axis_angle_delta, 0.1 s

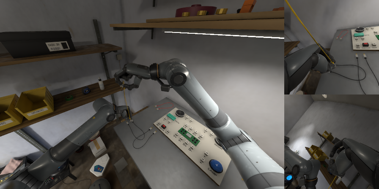R 488 89 1266, 11 66 -75, 12 74 67, 1, tips 17 33 107, 25 55 109, 6 45 65, -14 43 58. L 558 90 962, -13 -33 -93, -94 34 1, 0, tips 15 -43 123, 24 -58 125, 6 -51 122, -13 -40 60. Base. Head 0 36. Camera 138 0 1470, 81 0 -59, 0 -100 0

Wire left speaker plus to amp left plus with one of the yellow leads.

right position: 0.1 -0.5 -0.7; rotation: -0.23 0.69 -0.68 1.1; gripper: 0.0; thumb: 0.0 0.4 -0.2; index: 0.0 -0.3 -0.2; middle: 0.0 0.0 0.0; ring: 0.0 0.0 0.0
left position: 0.0 0.5 0.9; rotation: 0.39 -0.13 0.91 1.9; gripper: 0.0; thumb: 0.5 -2.4 -1.1; index: -0.2 1.9 -0.8; middle: 0.0 0.8 -0.4; ring: 0.0 0.0 -0.2
base: 0.0 0.0 0.0
